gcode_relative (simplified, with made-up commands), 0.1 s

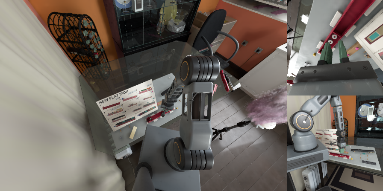R 377 71 72, 0 0 -100, 9 100 0, 20. Base. Head 12 58. Camera 7 181 828, 52 11 -85, 21 -98 0

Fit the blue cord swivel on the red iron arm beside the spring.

G91 G1 X-0.1 Y0.0 Z7.9 A0.0 B0.0 C0.0 S57.7
